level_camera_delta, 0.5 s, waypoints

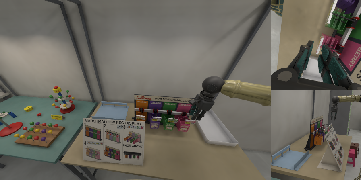R 384 455 395, 0 100 3, 11 -3 99, 24. Base. Camera 760, 0 55 84, 100 0 0

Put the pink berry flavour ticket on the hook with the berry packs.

R497447466499500500579
